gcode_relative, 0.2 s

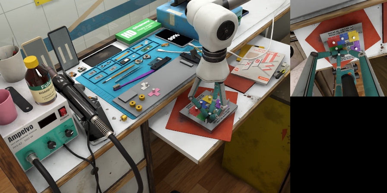R 558 -23 742, -1 -1 -100, -71 -70 2, 9, tips 0 -9 199, 10 6 200, -10 6 199. Base. Camera 235 498 1339, 57 -49 -65, -70 -71 -8

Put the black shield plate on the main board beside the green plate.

G91 G1 X0.0 Y0.0 Z0.0 A0.0 B0.0 C0.0 S19.1
M100 (thumb) 0.0 -5.1 0.0
M100 (index) 3.3 2.1 0.0
M100 (middle) -4.2 2.6 0.0
